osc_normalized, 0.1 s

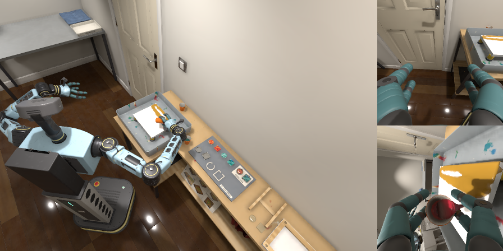R 397 -465 138, 72 61 -35, -19 -31 -93, 38, tips 19 -27 131, 19 27 131, -19 28 132, -19 -27 131. L 508 137 197, 64 -57 -52, -67 -74 0, 100, tips 19 58 131, 19 -58 131, -19 -58 131, -19 58 131. Base. Camera -420 -643 1174, 61 0 -79, 11 -99 8

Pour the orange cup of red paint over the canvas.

[0.047, 0.050, 0.001, 0.029, 0.005, 0.001, 0.32, 0.000, 0.000, 0.000, 0.000, 0.000, 0.000, 0.000, -0.006, -0.008, 0.000, 0.000, 0.000, 0.000, 0.000, 0.000, 0.000, 0.000, 0.000, -0.79, 0.000, 0.000, 0.000, 0.000, 0.000, 0.000, 0.000, 0.000, 0.000, 0.000, 0.000, 0.000, 0.000, 0.000, 0.000]
